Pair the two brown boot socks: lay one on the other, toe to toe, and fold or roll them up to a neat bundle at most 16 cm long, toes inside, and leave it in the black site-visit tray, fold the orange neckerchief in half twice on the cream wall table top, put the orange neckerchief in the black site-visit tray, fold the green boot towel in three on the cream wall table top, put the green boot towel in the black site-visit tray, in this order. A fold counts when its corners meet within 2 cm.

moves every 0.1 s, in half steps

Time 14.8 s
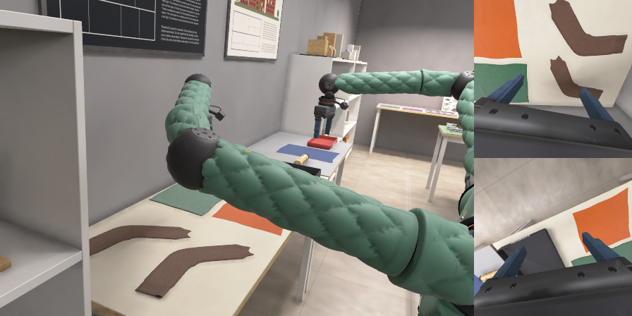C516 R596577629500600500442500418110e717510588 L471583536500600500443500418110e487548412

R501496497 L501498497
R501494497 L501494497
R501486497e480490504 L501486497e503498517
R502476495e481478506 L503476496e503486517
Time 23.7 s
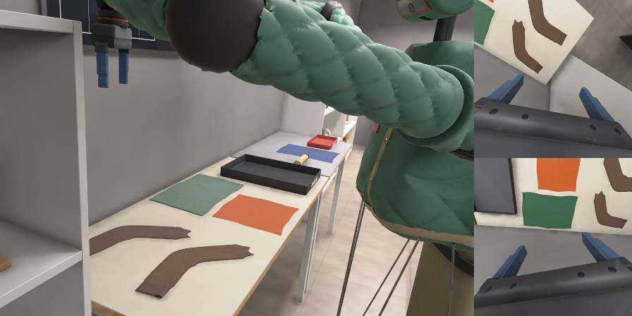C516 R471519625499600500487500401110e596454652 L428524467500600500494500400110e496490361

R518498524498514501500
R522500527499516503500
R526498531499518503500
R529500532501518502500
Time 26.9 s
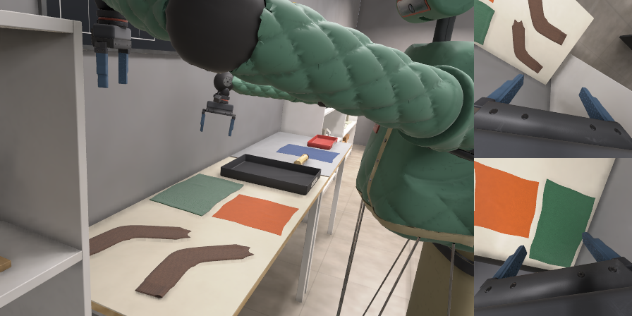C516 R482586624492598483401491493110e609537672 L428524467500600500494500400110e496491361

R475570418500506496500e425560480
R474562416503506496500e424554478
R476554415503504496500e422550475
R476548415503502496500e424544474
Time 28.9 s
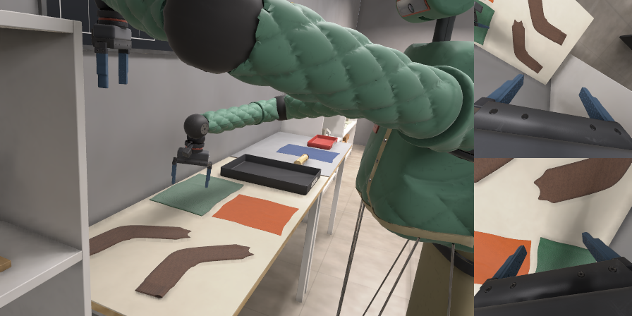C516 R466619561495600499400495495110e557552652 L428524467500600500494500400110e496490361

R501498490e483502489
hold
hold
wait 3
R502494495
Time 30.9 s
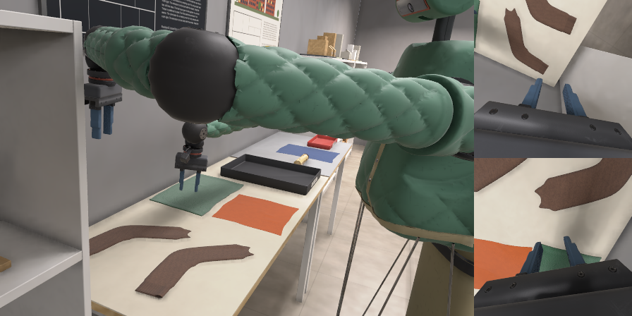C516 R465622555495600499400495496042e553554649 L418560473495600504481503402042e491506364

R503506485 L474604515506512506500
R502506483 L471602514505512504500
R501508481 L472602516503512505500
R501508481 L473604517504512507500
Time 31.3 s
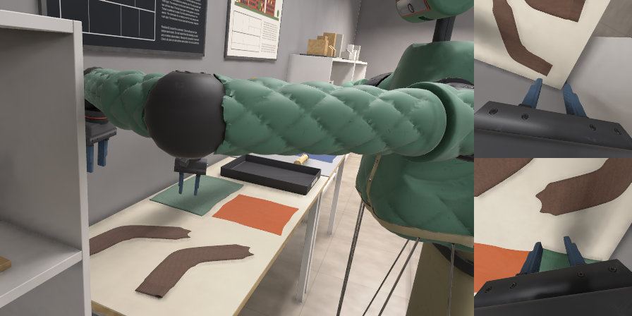C516 R465624552495600499400495496042e551556648 L411583477493599507471505404042e489519368

R502508483 L472600516504510507500
R503508480 L472598516503510505500
R503510477 L471598518501510506500
R502512476 L469600518502510508500e486558553
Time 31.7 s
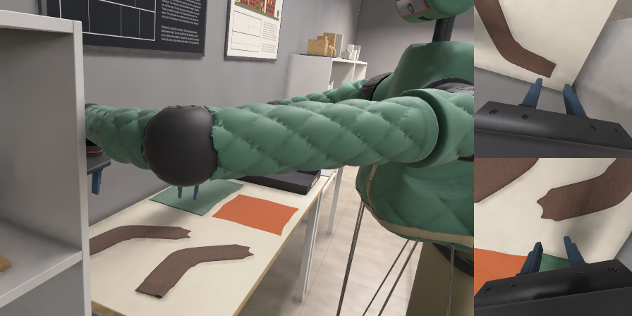C516 R465627548495600499400495496042e549558646 L405606482490599509464505407042e487531374

R501514472 L465598519503508505500
R499516469 L462596521503508505500
R499522462e469520469 L458592523
R501526453e463520463 L456584524
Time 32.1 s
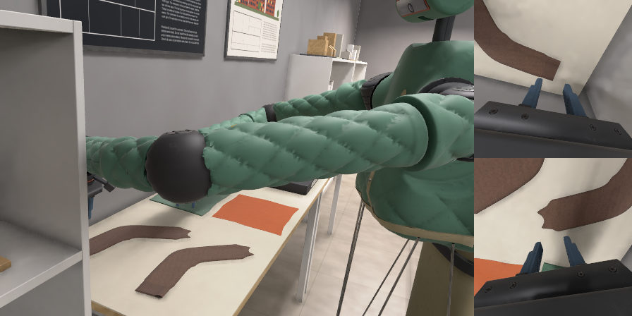C516 R465632541495600499400495496042e545561641 L395627487488599511460506409042e485543385

R501524456 L461562524501502502500
R502520462501498502500 L470546519
R503510477 L483522510
L497504502
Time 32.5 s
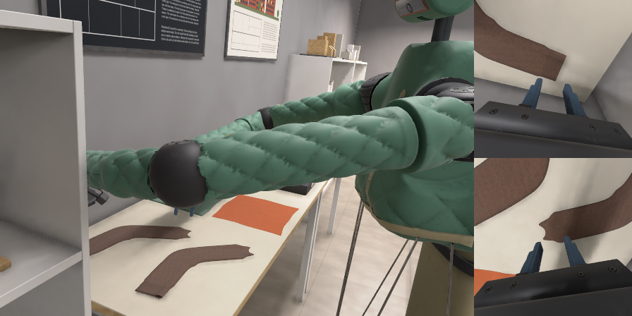C516 R464636534494600500400494495042e540565637 L389636491488599512459506409042e484549396

R503496496
hold
hold
hold
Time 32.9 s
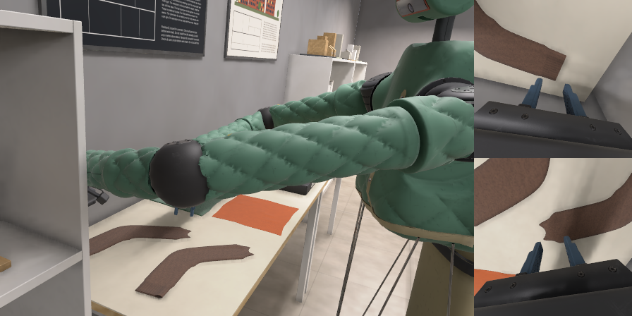C516 R465636534494600500400494495042e540565637 L390636491487598512459506409042e484549396

L500498500
R502498499 L498498501
R502498499
hold
hold
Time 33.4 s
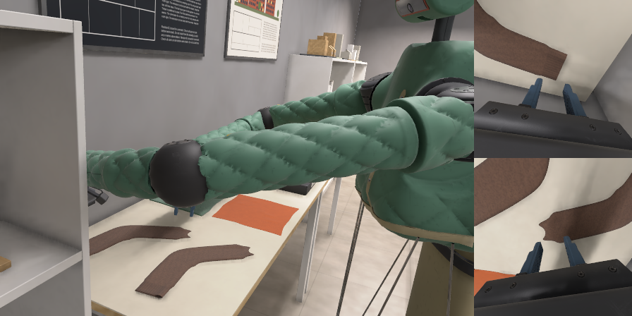C516 R464636534494600500400494495042e540565637 L389636491487598512459506409042e484549397

R507520496 L504520495
R510546494500502500500 L510544492
R513560495 L512558493
R511556496e498526485 L510554494501498502500
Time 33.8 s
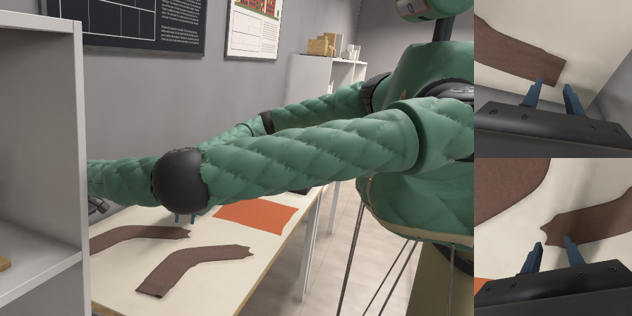C516 R466645534495600500400495496042e541569636 L390644490487599512459506409042e485554398

R509548495e496522484 L507548496
R503532498e494518485 L505534497
R503518498 L503518498
hold
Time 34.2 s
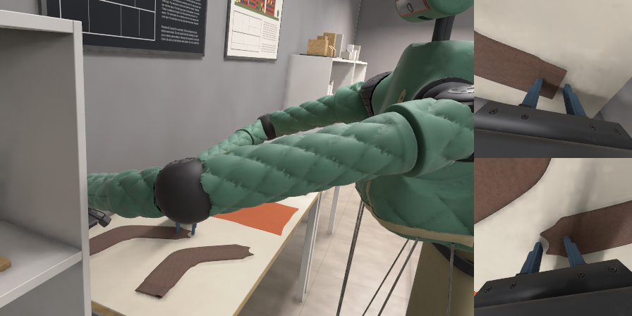C516 R467653534495600500400495496042e542572634 L391653490487598512460506409042e486558399

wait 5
R503496496
hold
hold
hold
R502498499
R502500499 L502500499
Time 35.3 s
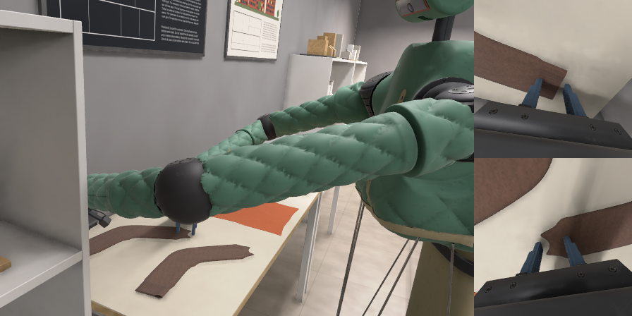C516 R467653533494600500400494496042e542572634 L391653490487598512459506409042e486558399

R502502499 L502502499
R502504499 L502502499
R501504497 L502502499
R503504496
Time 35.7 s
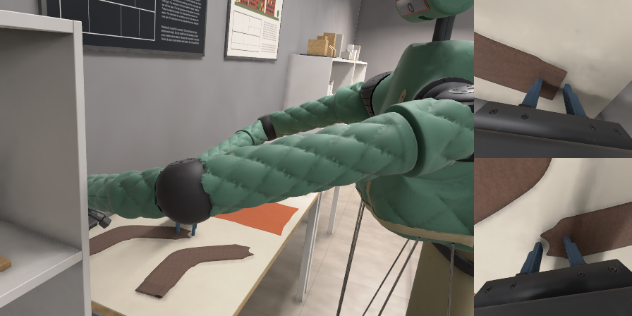C516 R467654534494600500400494496042e542572634 L391654490487598512460506409042e486559400

L502504499
hold
hold
hold
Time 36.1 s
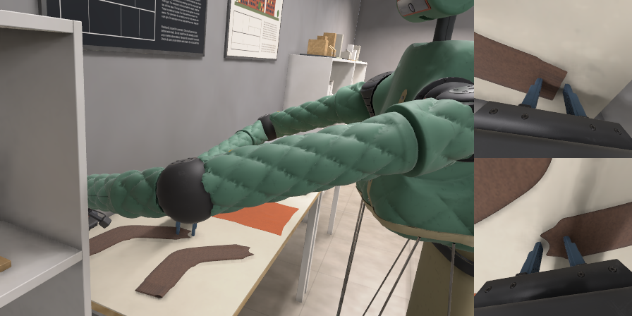C516 R467654534495600500400495496042e542572634 L391654490487598511460505409042e486559400

R499504498500502500495 L503504501502502499495
R496504497 L505504504
R494502497 L506504506
R492502498499500503495 L508504507503500501495
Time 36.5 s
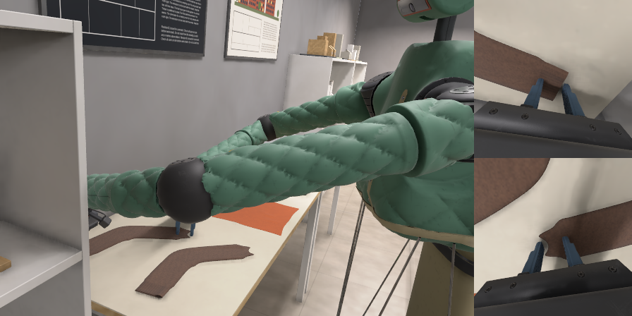C516 R466654533495600500400495496032e541573633 L391654491487598511459505409033e486559401

R492502498 L509502509
R493502499501502502495 L508502507502500499495
R493502499 L509502509
R493502499500500500495 L507502505500500500495
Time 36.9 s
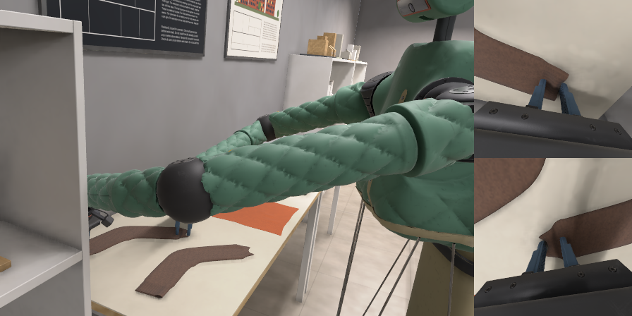C516 R464654533495600500400495496024e541573633 L392654492487598512459505409022e486559401

R492502498 L507502505
R495502498500500500495 L506502503500500500495
R495502498 L507502505
R496502500500500500495 L506502503500500500495
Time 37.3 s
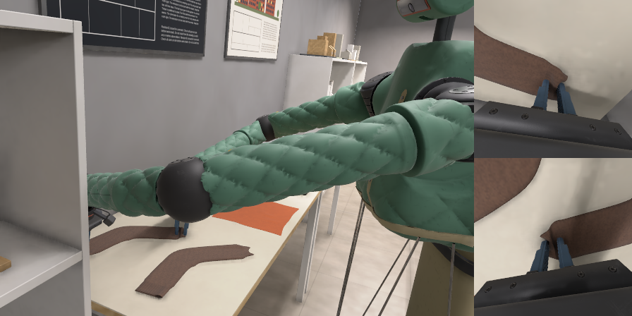C516 R463654533495600500400495496013e540573632 L393654494487598512459505409012e486559402

R497502499
R500502500500500500496 L503502498500500500497
R500500500 L503500498
R502498499500502500497 L503498496501500502497
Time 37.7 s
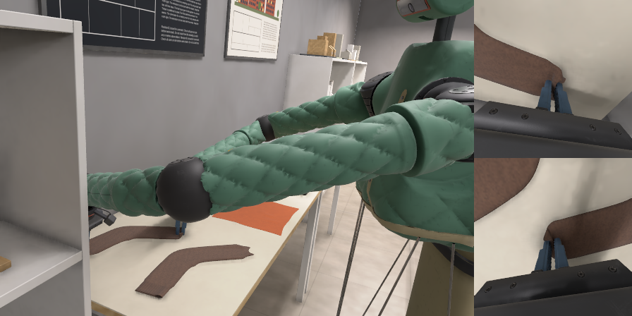C516 R462654533495600499400495496003e540573632 L393654494487598512459505409004e486559402

hold
R502498499503500501497 L503498496500498500497
hold
R502498499500500500500 L503498496500500500500
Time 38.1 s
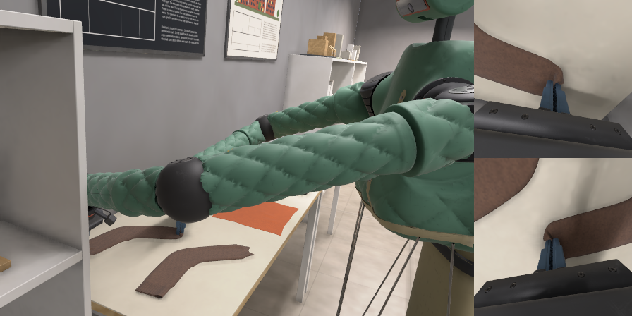C516 R462654533494600500400494496003e540573632 L393654494487598512459505409003e486559401

R503496498500500500505 L504496495500500500505
R511480496 L512480489
R520462491500498500500 L523460483499498498500
R532440487500496500500e497482506 L534438479501496497500
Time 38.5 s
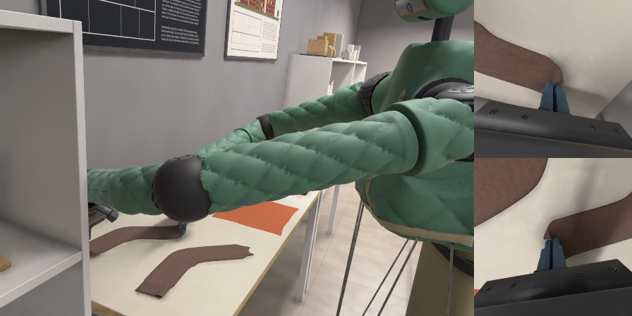C516 R465649532494600500400494495003e540572633 L396649492487599511460505408003e486556397

R538428486500496500500e495476507 L544426476500496496500
R541420484500496500500e495474507 L548420471500496496500
R543422483499494498500e494476506 L548420471500496496500
R544428485501494497500e494478506 L552426471499494494500
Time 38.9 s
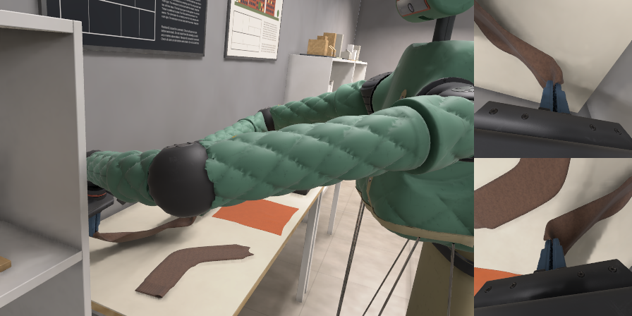C516 R474632529494600499401494491003e541565637 L406632486489599511463506407003e487547383

R546434488502492499500e497480506 L559430470499494494500
R558450493500490500500e507482512 L574446468498492492500
R567464497500488500500e517490518 L584464467498488488500
R573482503499486498500e524498519 L593486466497486486500
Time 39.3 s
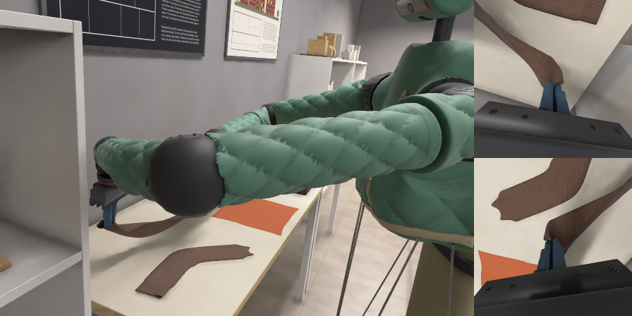C516 R486623528494600499402494483003e544561641 L422623479495599509471507405003e490540370

R573502503499486498500e526504518 L593502469496486489500
R568516499500486500500e520508512 L584518467497488490500
R562526488500488500500 L576528464497490490500
R556536478 L567538460498492492500
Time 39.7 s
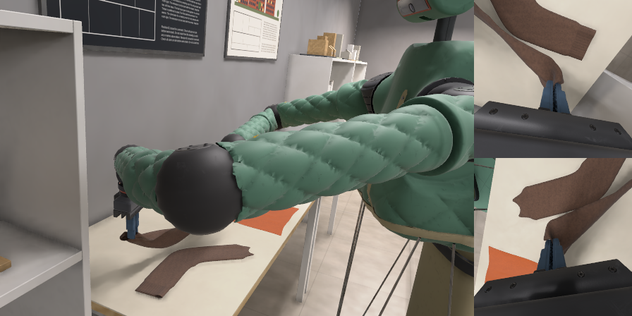C516 R500627527494600498404494474003e549562644 L440627472500600506479506402003e494542359

R549542473500496500500 L556542460
R543546467 L547546460
R541548463 L542550461
R537548463e484534472 L537550463
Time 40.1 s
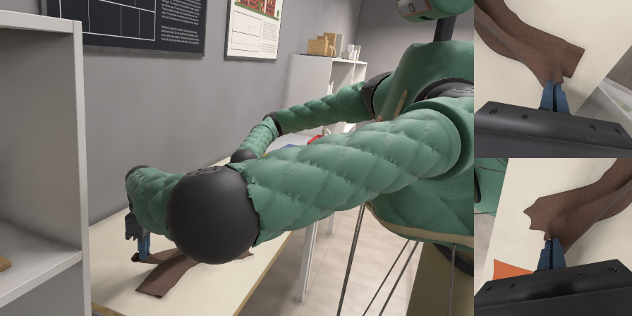C516 R509638520495600498404494473003e549570641 L449638464501600506480506402003e499546351

R533548465 L533546465
R530542467 L531542469
R528542473 L528542473
R524536477 L524536477500498500500
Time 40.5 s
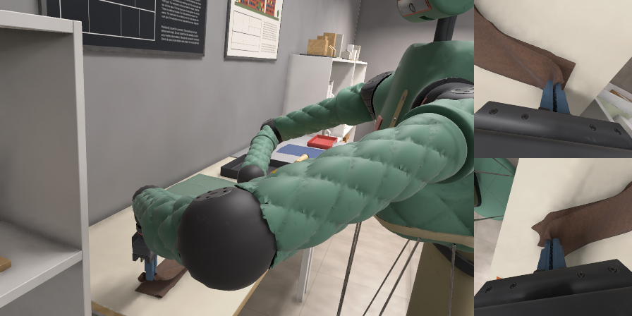C516 R515648513495600498404494473003e548577636 L455648457502600506480506402003e503551346

R520530482 L519530480
R512516489 L512516489
hold
hold
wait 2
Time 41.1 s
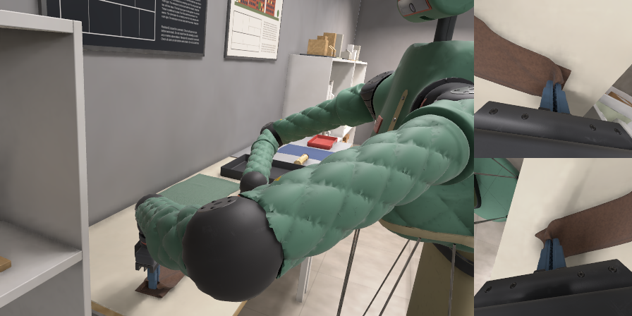C516 R517651511494600498404494473003e548581634 L457651455502600506481506402003e505553344

hold
R503498501
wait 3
R502498499500500500540 L503498501500500500532
R502498499500500500540
R503498501500500500540
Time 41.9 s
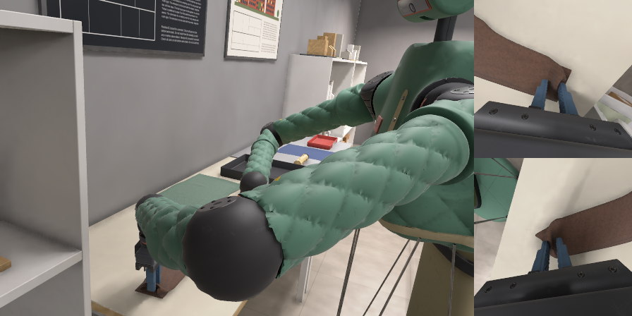C516 R517651511495600498404494473026e548581634 L457651456502600506481506402033e505553344

R503498501500500500539 L502496499
hold
hold
hold
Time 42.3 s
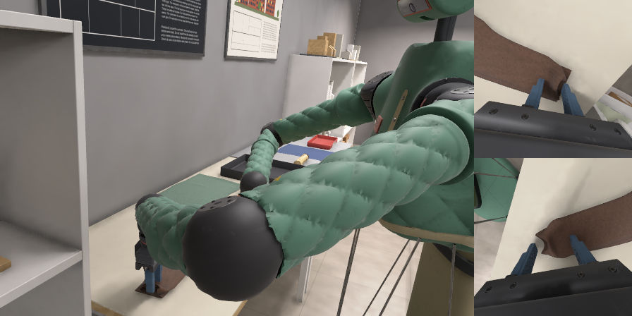C516 R517651512495600498404494473065e548581634 L457651455502600506481506402035e505553344

hold
R510494501 L500494491
R524486507 L495486475
R527478508 L497468458
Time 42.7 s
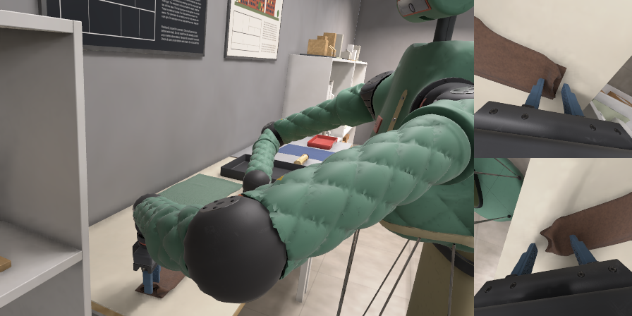C516 R520650513495600498404494473065e549580635 L456649452502600505481506402035e506552342

R518472504501500502500e497486506 L507446446e520468462
R504472500 L520432441e527460453
R494472497501500502500 L529424438
R491476496501500502500 L538424437
